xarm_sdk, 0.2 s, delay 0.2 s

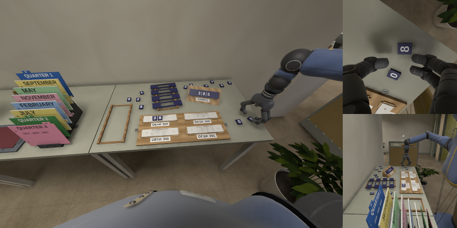R 593 -497 34, 0 1 -100, -86 -52 0, 47, tips 0 -36 159, 15 34 160, -15 34 160. Base. Head 1 50. Camera 131 -7 606, 65 1 -76, 1 -100 -1
arm.set_servo_cartesian([593.4, -496.7, 34.2, -179.8, 0.7, -58.8])
arm.set_gripper_position(264)
arm.move_thumb(0.0, -35.6, 159.0)
arm.move_index(15.2, 34.1, 160.2)
arm.move_middle(-15.2, 34.2, 160.5)
base.move(0.0, 0.0, 0.0)
head.move(0.6, 49.6)

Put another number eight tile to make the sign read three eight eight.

arm.set_servo_cartesian([593.9, -523.6, 22.4, -180.1, 0.3, -57.8])
arm.move_index(15.2, 34.2, 160.1)
arm.move_middle(-15.2, 34.3, 160.4)
base.move(0.0, -0.1, 0.0)
